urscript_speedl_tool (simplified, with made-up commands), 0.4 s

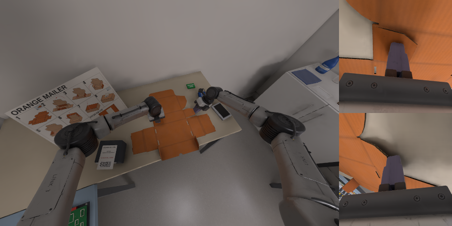R 180 658 402, -47 87 -13, 84 49 24, 0. L -73 659 329, 9 100 2, 96 -9 28, 0. Base. Head -9 60. Camera 679, 0 87 50, 100 0 0

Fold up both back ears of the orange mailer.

right: speedl(in_tool([0.000, -0.047, -0.013, 0.16, -0.02, 0.00]), a=5)
right: rq_move(254)
left: speedl(in_tool([0.000, 0.000, 0.000, 0.00, 0.00, 0.00]), a=5)
left: rq_move(255)
set_base([0.000, 0.000, 0.000])
set_head([0.00, 0.00])
